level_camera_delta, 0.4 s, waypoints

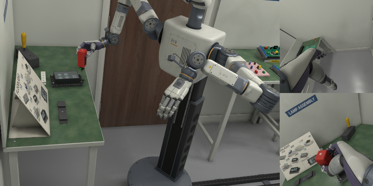R -211 917 1811, -33 43 -84, -93 -2 35, 36, tips 13 23 124, 21 73 125, 4 74 126, -12 74 122, -28 71 109. L 225 754 1108, 0 100 0, 64 0 77, 96, tips 15 12 123, 21 -106 124, 4 -106 125, -13 -107 122, -28 -104 102. Base. Camera 1130, 8 53 84, 99 -14 0

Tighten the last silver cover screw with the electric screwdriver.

R500498500500489500485t504533489i499479494m500488496r500493498l500500500 L500500500 B500500500
